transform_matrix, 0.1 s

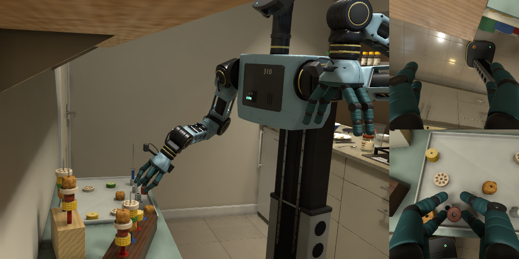R 414 -264 95, 63 -12 -77, -19 -98 0, 18, tips 19 -17 131, 19 17 131, -19 20 132, -19 -19 132. L 271 434 427, 0 0 -100, 0 -100 0, 112, tips 19 66 131, 19 -66 131, -19 -66 131, -19 66 131. Base. Camera 937 972 548, -50 -85 -18, -86 50 4
right matrix: 0.755 -0.187 0.628 0.414 -0.141 -0.982 -0.122 -0.264 0.640 0.004 -0.768 0.095; gripper: 0.018; thumb: 0.019 -0.017 0.131; index: 0.019 0.017 0.131; middle: -0.019 0.020 0.132; ring: -0.019 -0.019 0.132
left matrix: 1.000 -0.001 0.000 0.271 -0.001 -1.000 -0.002 0.434 0.000 0.002 -1.000 0.427; gripper: 0.112; thumb: 0.019 0.066 0.131; index: 0.019 -0.066 0.131; middle: -0.019 -0.066 0.131; ring: -0.019 0.066 0.131
base: 0.000 0.000 0.000

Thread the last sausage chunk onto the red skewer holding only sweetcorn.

right matrix: 0.768 0.022 0.640 0.434 0.020 -1.000 0.011 -0.225 0.640 0.004 -0.768 0.121; index: 0.019 0.018 0.131; middle: -0.019 0.015 0.131; ring: -0.019 -0.015 0.131
left matrix: 1.000 -0.001 -0.001 0.272 -0.001 -1.000 -0.002 0.434 -0.001 0.002 -1.000 0.427
